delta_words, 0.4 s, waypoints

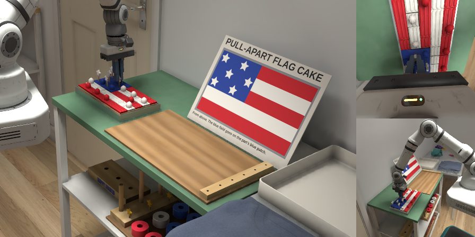R -175 728 1759, 5 100 -6, -78 0 -63, 6. Base. Camera 803, 2 45 89, 100 -5 0

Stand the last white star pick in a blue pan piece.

R down 4 open 28 B500500500
